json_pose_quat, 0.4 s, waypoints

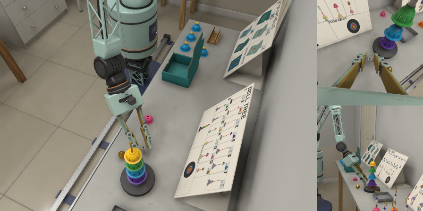R 435 -789 58, 52 -38 -76, -60 -80 0, 31. Base. Camera 679 -1186 935, -24 55 -80, 92 39 -1
{"arm": {"position": [0.435, -0.789, 0.058], "rotation": [0.106, 0.891, -0.296, 0.326], "gripper": 0.031}, "base": [0.000, 0.000, 0.000]}

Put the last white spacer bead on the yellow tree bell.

{"arm": {"position": [0.436, -0.790, 0.046], "rotation": [0.109, 0.890, -0.296, 0.328], "gripper": 0.029}}
